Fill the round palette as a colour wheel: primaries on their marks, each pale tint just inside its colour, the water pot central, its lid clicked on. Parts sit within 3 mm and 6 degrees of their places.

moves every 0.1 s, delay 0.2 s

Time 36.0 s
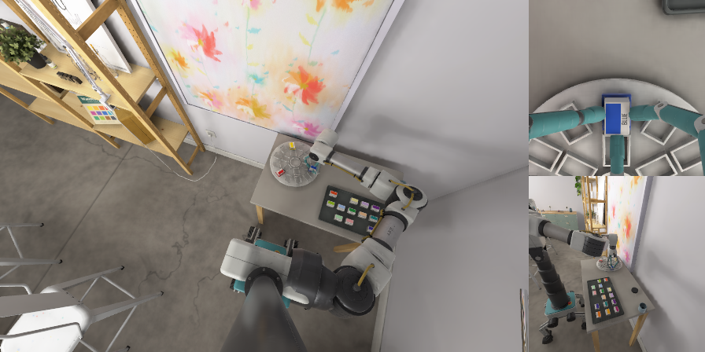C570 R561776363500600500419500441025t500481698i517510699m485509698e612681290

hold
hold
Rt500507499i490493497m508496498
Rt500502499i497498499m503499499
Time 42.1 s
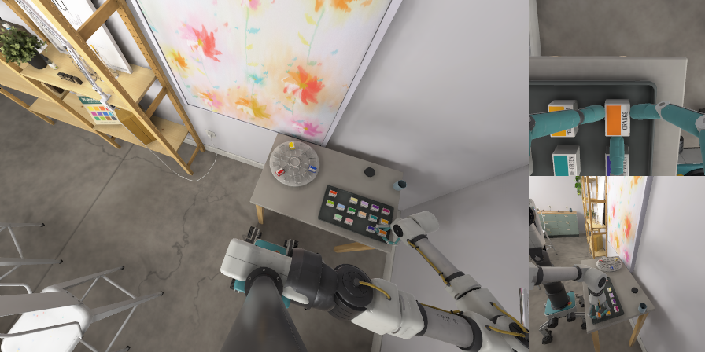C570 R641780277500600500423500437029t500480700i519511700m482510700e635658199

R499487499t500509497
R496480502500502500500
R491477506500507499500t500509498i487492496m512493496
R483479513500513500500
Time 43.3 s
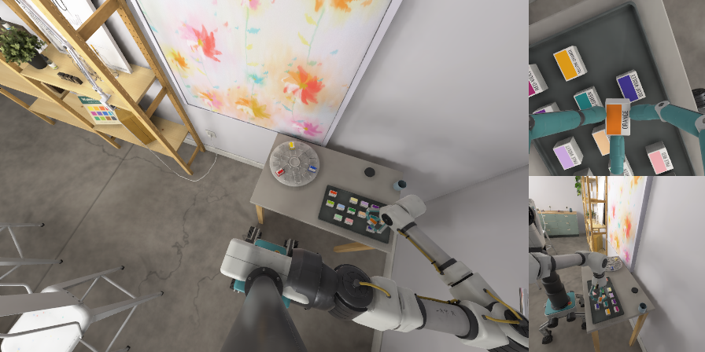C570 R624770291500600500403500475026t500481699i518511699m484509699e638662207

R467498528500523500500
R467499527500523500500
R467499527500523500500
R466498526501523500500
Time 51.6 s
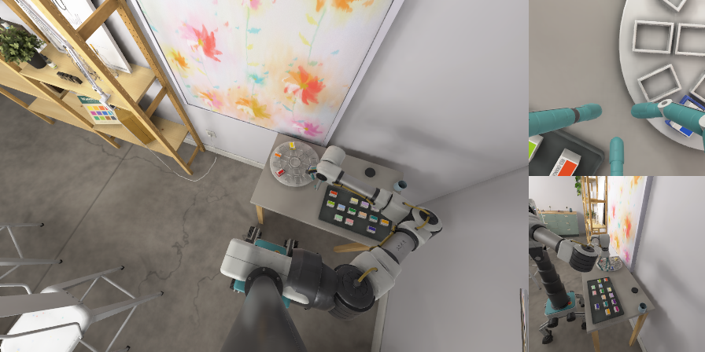C570 R566772340500600501533500594035t500475699i521512699m479512699e623688272

R547499458500485500500
R547499458500485500500
R547500458500485500500
R547500458500485499500
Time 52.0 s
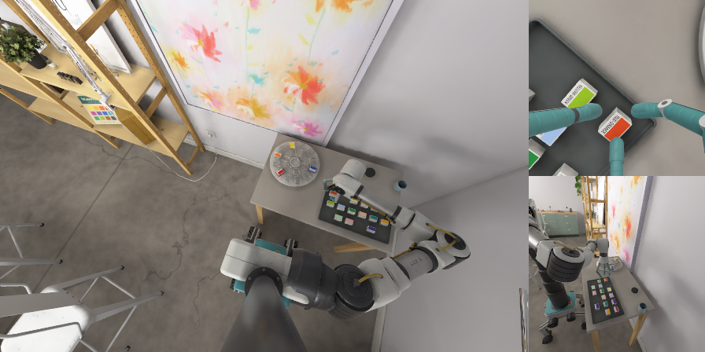C570 R584772325500600500514500599036t500475699i521512699m479512699e633682253

R543502461499485499500
R537504466499485500500
R527505476499488500500
R517505484500492500500
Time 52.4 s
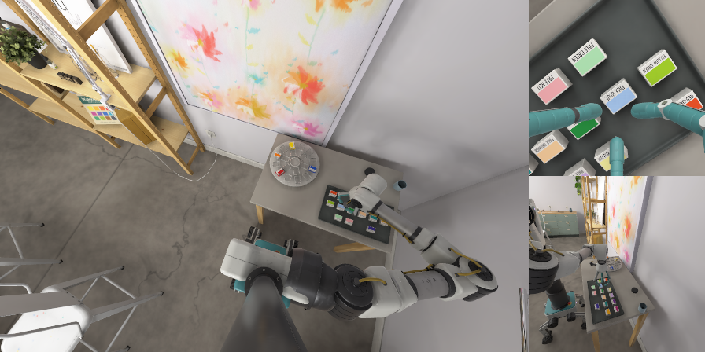C570 R600773310500600500495500600036t500475699i521512699m479512699e638675233

R507503492
hold
hold
hold
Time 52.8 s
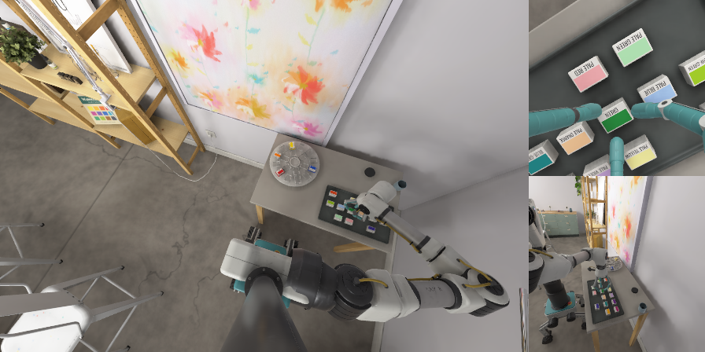C570 R606775305499600500485500599036t500475699i521512699m479512699e639672225

hold
hold
R498498500
hold
hold
R499499500
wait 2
R499504499500499499500
R499510499
R499513499500499500500
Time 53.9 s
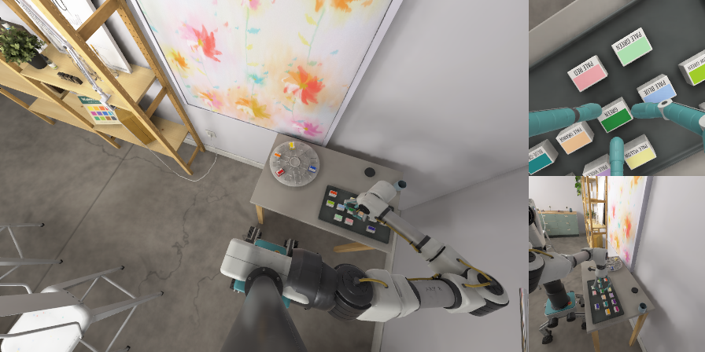C570 R606775305500600500485500599036t500475699i521512699m479512699e639672225

R499511500
hold
R499502499
Re501496500
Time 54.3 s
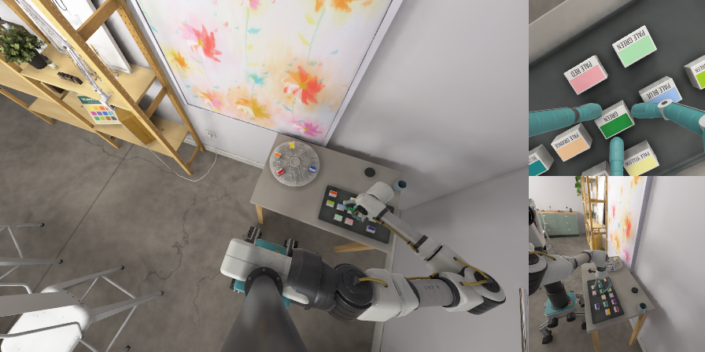C570 R606779305500600500484500599036t500475699i521512699m479512699e638674226

Rt500502500i499499500m502499500
Rt500504500i497498500m504498500
hold
Rt500504500i497499500m504498500
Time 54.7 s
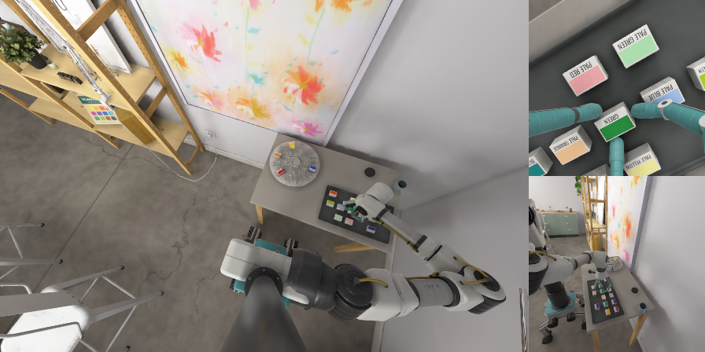C570 R606780305500600500484500599035t500476699i521512699m480512699e639673226

Rt500499500i497498501m499500500
Rt500502499i497498499m504497498
Rt500507498i492495497m510494497
Rt500508498i492496497m510494497
R499497500
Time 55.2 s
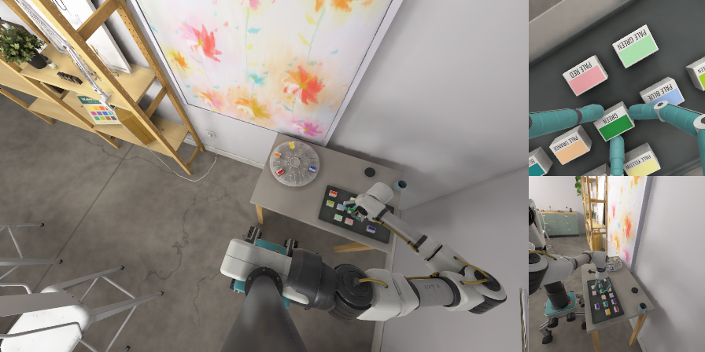C570 R606780305500600500484500599029t500478699i517510699m482510699e639673226

R499490500
R498482501t500507498
R494477508500496500500i492496497m509494497
R488476518500492500500m509493497
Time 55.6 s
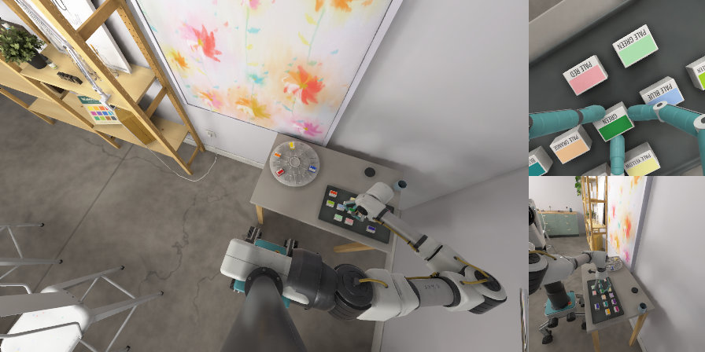C570 R606779305500600500484500599026t500480699i517509699m484510699e639673226

R479481533500488500500t500507498
R472486545500485499500t500508498m510493497
R467492552499483499500i492495498
R466494554500482500500m511493496
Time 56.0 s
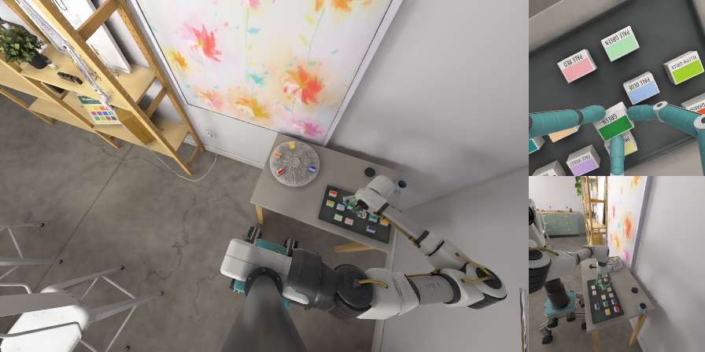C570 R603771311500600500476499597026t500480699i516509698m483510699e639672231

R466497554500482500500e484509558
R467498553501483500500i490495497m511492496
R467498554501483500500t500509498
R467498554501483500500
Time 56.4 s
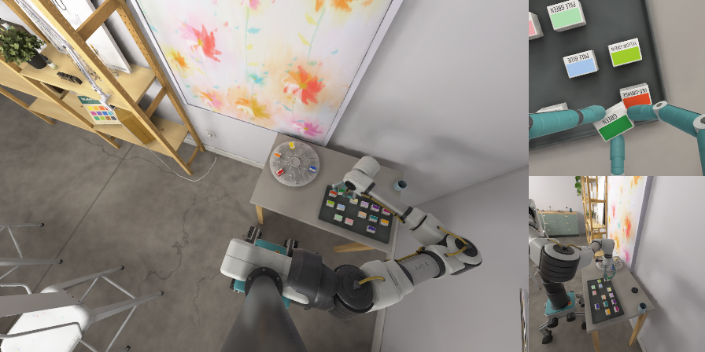C570 R592769330500600500455500589026t500480699i516509699m484510699e634677252

R467498554500483500500t500509497m512491495
R467499553500483500500i490494496
R467499554501483500500
R466499553501482499500e462500549
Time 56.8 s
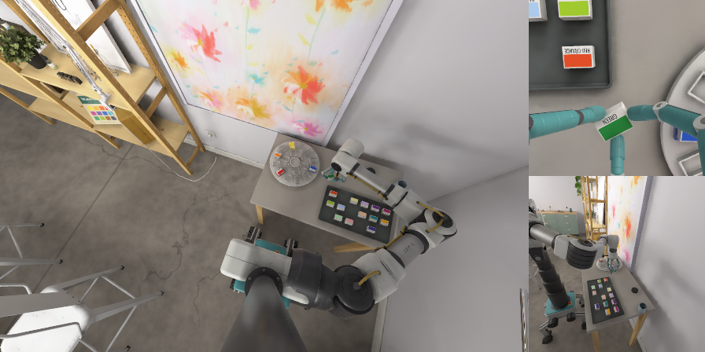C570 R580769350500600499437500578026t500480699i516509699m484510699e625680272

R466499554501482499500e459499546
R467499553501483500500e456499545
R470502549501483500500e455501540
R474503543501484500500
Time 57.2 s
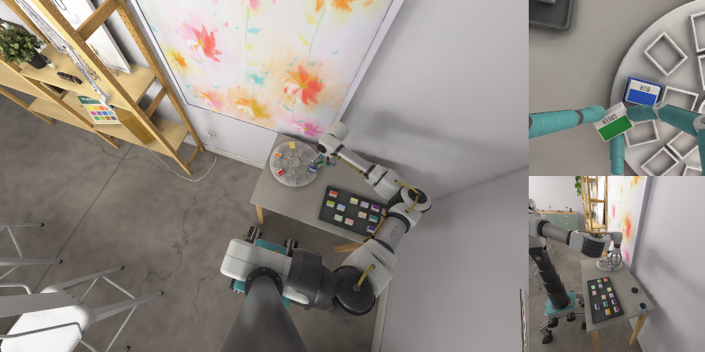C570 R569769370500600499421501562025t500480698i516509698m484510699e612680291

R480503531501487500500
R487504518501492500500
R494502508501496499500
hold
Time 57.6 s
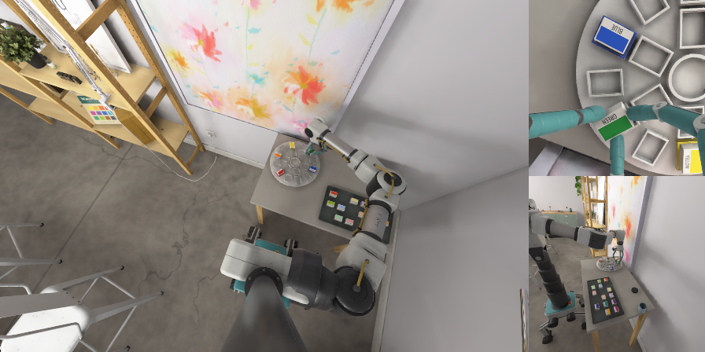C570 R560771386500600499411500545025t500480698i516509698m484510699e597681303

hold
hold
R499504499
R499509500
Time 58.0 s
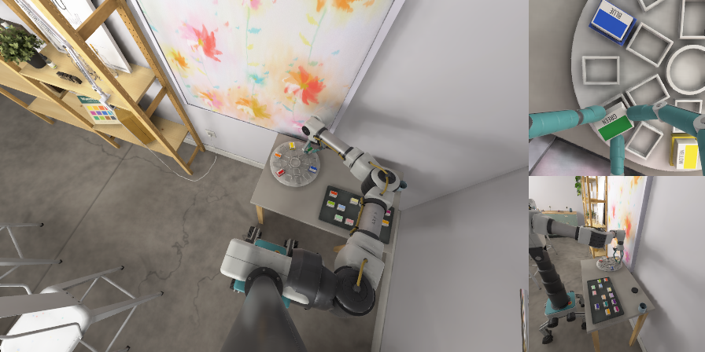C570 R559772388500600500409500542025t500480698i516509698m484510699e594681305

R499512500
R499510500
R499508499
R499506499
